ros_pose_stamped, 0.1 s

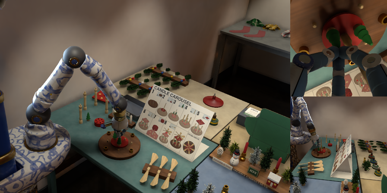R 405 -209 853, 24 17 -96, 79 54 29, 0, tips 0 -7 147, 6 4 147, -6 3 147. Base. Camera -661 -1124 1937, 70 50 -51, 62 -78 9
pose: {position: {x: 0.4050, y: -0.2094, z: 0.8533}, orientation: {x: 0.460, y: 0.876, z: 0.129, w: 0.067}}
gripper: {position: 0.0000}
thumb: {thumb_x: 0.0000, thumb_y: -0.0067, thumb_z: 0.1471}
index: {index_x: 0.0058, index_y: 0.0036, index_z: 0.1474}
middle: {middle_x: -0.0061, middle_y: 0.0034, middle_z: 0.1473}
base: {forward: 0.0000, left: 0.0000, turn_left: 0.000}

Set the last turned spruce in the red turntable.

pose: {position: {x: 0.4000, y: -0.2127, z: 0.8659}, orientation: {x: 0.460, y: 0.876, z: 0.129, w: 0.067}}
gripper: {position: 0.0261}
thumb: {thumb_x: 0.0000, thumb_y: -0.0254, thumb_z: 0.1470}
index: {index_x: 0.0208, index_y: 0.0126, index_z: 0.1467}
middle: {middle_x: -0.0212, middle_y: 0.0124, middle_z: 0.1468}
